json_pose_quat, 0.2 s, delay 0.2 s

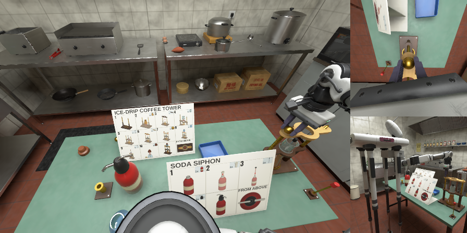R 514 -486 1075, 0 0 -100, 97 25 0, 28. Base. Head -7 46. Camera 250 -10 1475, 69 -9 -72, -12 -99 0
{"arm": {"position": [0.514, -0.486, 1.075], "rotation": [0.001, 0.614, 0.789, -0.001], "gripper": 0.028}, "base": [0.000, 0.000, 0.000], "head": [-0.122, 0.799]}

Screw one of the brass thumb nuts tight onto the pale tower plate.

{"arm": {"rotation": [0.000, 0.892, 0.452, -0.001], "gripper": 0.000}, "head": [-0.124, 0.798]}
